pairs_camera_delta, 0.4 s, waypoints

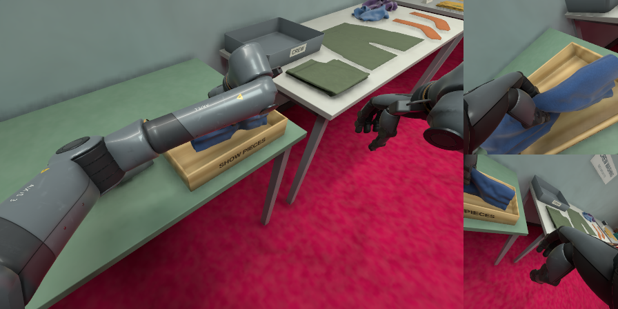R 316 -43 498, -1 66 75, 0 -75 66, 40, tips 17 18 124, 26 75 125, 6 75 124, -15 75 121. L -10 -110 639, 3 69 73, 62 56 -55, 10, tips 16 -25 124, 24 -53 126, 6 -50 126, -13 -49 122. Base. Head 0 49. Camera 536, 0 -66 -75

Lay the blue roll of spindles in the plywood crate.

R: position x=+0 y=+0 z=+0 rotation rx=+0.0 ry=+0.1 rz=-0.1 grip=-1 thumb thumb_x=+0 thumb_y=+0 thumb_z=+0 index index_x=+0 index_y=+0 index_z=+0 middle middle_x=+0 middle_y=+0 middle_z=+0 ring ring_x=+0 ring_y=+0 ring_z=+0 | L: position x=+0 y=+8 z=+7 rotation rx=-0.5 ry=+0.4 rz=-0.3 grip=-10 thumb thumb_x=+2 thumb_y=-20 thumb_z=-5 index index_x=-1 index_y=+11 index_z=-4 middle middle_x=+0 middle_y=+6 middle_z=-3 ring ring_x=+0 ring_y=+2 ring_z=-1 | base forward=+0 left=+0 turn_left=+0.0 | head pan=+0.1 tilt=-0.1
